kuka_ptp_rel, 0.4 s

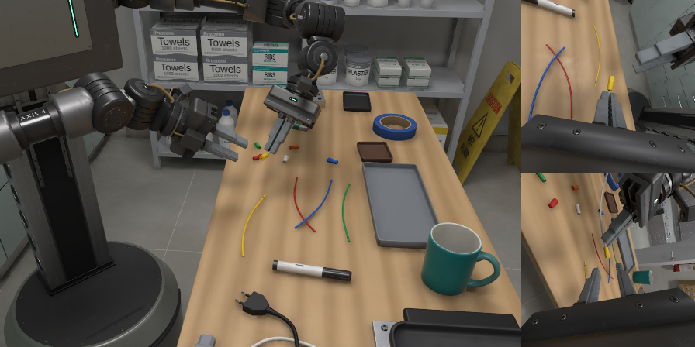R joints 68 3 -81 95 -33 -41 -172, 542 204 121, 48 72 -51, 42 33 85, 28. L joints 72 55 -68 90 -70 22 -115, 550 291 97, 6 -66 -75, -89 -38 26, 3. Torso joints 700. Camera 1194 -294 587, -64 55 -54, 65 76 0

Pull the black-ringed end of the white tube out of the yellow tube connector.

R: PTP_REL {A1 0.50, A2 0.05, A3 -1.54, A4 -0.05, A5 2.07, A6 0.17, A7 -0.29}
L: PTP_REL {A1 -0.03, A2 -0.49, A3 -0.08, A4 -0.43, A5 0.41, A6 0.17, A7 -0.02}
L: GRIP(0.5)
